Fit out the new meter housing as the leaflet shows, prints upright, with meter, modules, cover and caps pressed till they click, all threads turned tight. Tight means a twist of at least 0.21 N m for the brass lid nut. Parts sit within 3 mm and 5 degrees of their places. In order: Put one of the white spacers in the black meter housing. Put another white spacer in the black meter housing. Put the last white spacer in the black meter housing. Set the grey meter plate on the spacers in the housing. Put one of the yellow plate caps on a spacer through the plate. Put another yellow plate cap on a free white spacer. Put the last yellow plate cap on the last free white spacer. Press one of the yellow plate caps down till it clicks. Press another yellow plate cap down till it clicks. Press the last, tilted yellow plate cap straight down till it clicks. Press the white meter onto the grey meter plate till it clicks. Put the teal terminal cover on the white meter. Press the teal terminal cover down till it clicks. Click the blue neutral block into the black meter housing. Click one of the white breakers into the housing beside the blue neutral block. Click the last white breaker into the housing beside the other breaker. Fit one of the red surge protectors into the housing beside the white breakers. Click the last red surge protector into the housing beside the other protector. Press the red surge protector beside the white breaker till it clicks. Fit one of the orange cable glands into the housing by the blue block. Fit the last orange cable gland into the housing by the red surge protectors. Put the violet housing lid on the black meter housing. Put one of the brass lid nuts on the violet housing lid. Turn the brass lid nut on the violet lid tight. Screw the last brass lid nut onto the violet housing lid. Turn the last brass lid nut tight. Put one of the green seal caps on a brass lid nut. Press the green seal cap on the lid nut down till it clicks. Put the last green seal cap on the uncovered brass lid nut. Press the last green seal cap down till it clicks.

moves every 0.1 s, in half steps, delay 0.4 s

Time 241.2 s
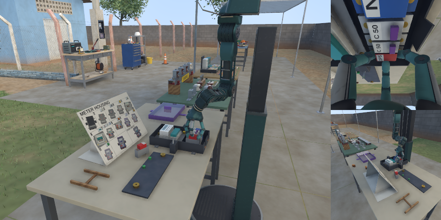C519 R538642538486593466563482424031t500467652i530517651m497502640e597589596

Rt500490501i508505501m482511506
Ri507504501m489506503
Rt500493501i507504501
R500502500499502498500t500501501i500500501m496502501
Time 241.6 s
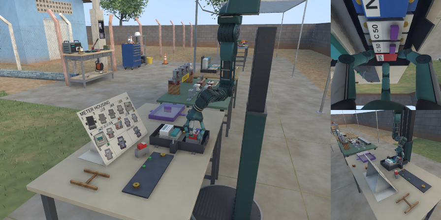C519 R538642537486593466563482424051t500461651i534520652m481511648e597588596

R498500499497510497500t500509499i488493498m510494497
R495494497497512497500t500522494i472484490m526485489
R495486497t500534487i460477479m538478478
R491480498t500495502i506503502m489506503
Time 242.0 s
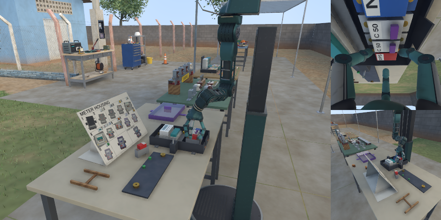C519 R538642537486593466563482424068t500456652i538522652m467519652e597589595

R484472496500500500500t500490503i508505502
R481472497504498499500t500489503i510506503
R471476494506498500500i506504501
R453472488508496500500t500499500i501500500
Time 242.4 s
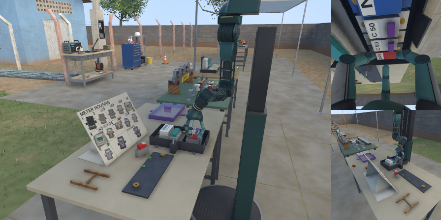C519 R537641537486593466558480421031t500468650i528516650m494503639e596589594

R426464481514494498500t500502499
R404456477518492499500
R390452473520492498500i499499500
R385450474520492498500t500501500
